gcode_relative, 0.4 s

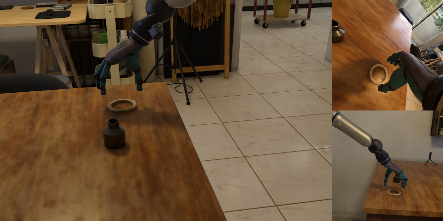R 689 276 856, 2 -1 -100, 68 73 1, 82, tips 15 -2 124, 21 95 126, 4 95 125, -12 95 122, -27 95 107. Camera 31 962 1227, 54 -73 -42, -81 -59 -2

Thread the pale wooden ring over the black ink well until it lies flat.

G91 G1 X0.3 Y0.8 Z-29.4 A0.0 B0.0 C0.0 S82.0
